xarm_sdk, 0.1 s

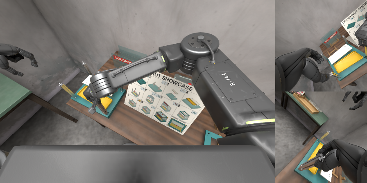R 337 199 229, 0 0 -100, 44 90 0, 14, tips 13 23 105, 21 50 106, 6 50 105, -9 36 47, -18 35 43. L 392 411 388, -1 0 -100, -91 42 1, 40, tips 12 -13 104, 20 -65 105, 6 -65 105, -8 -34 55, -18 -33 50. Base. Head 0 58. Camera 122 3 667, 52 0 -85, 0 -100 0
right.set_servo_cartesian([337.1, 198.8, 228.9, 180.0, -0.2, 153.8])
right.set_gripper_position(150)
right.move_thumb(12.9, 23.0, 104.6)
right.move_index(21.1, 49.7, 105.8)
right.move_middle(6.0, 50.0, 105.3)
right.move_ring(-8.9, 36.1, 46.7)
right.move_little(-18.2, 34.7, 42.9)
left.set_servo_cartesian([391.6, 410.5, 388.2, 179.7, -0.4, -115.1])
left.set_gripper_position(419)
left.move_thumb(12.2, -13.1, 104.5)
left.move_index(20.2, -65.4, 105.3)
left.move_middle(5.5, -65.5, 105.2)
left.move_ring(-8.4, -33.9, 55.5)
left.move_little(-17.9, -32.6, 49.9)
base.move(0.0, 0.0, 0.0)
head.move(0.0, 58.4)

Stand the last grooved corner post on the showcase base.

right.set_servo_cartesian([344.3, 200.4, 203.3, 179.8, -0.1, 153.7])
right.set_gripper_position(2)
right.move_thumb(15.2, 45.3, 97.4)
right.move_index(18.1, 37.1, 100.9)
right.move_middle(4.5, 41.1, 100.8)
right.move_ring(-8.6, 35.9, 46.8)
right.move_little(-17.9, 34.8, 43.2)
left.set_servo_cartesian([391.4, 411.0, 388.1, 179.7, -0.3, -115.1])
left.set_gripper_position(423)
left.move_thumb(12.2, -12.2, 104.5)
left.move_ring(-8.4, -33.9, 55.6)
left.move_little(-17.6, -32.6, 49.9)
base.move(-0.1, -0.1, 0.0)
